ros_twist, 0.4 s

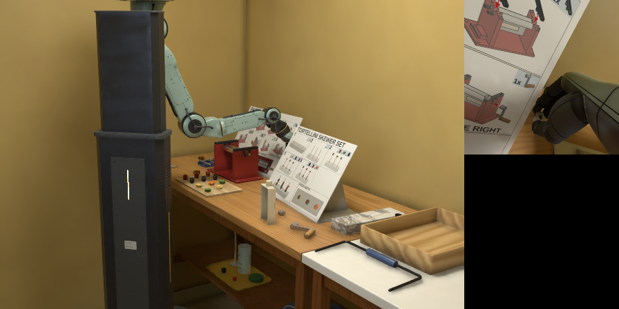R 403 -540 907, 0 -2 -100, 36 -93 2, 13, tips 19 39 148, 31 70 150, 8 72 149, -13 49 73. Base. Camera -2002 -795 1523, 95 22 -23, 22 -97 1

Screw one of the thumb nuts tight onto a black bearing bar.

twist: {linear: {x: -0.056, y: 0.093, z: 0.192}, angular: {x: -0.24, y: 0.04, z: 0.50}}
gripper: {position: 0.000}
thumb: {thumb_x: 0.002, thumb_y: 0.023, thumb_z: -0.013}
index: {index_x: -0.003, index_y: -0.014, index_z: -0.006}
middle: {middle_x: -0.002, middle_y: -0.011, middle_z: -0.007}
ring: {ring_x: 0.000, ring_y: 0.004, ring_z: -0.010}
cmd_vel: {linear: {x: 0.000, y: 0.000}, angular: {z: 0.000}}
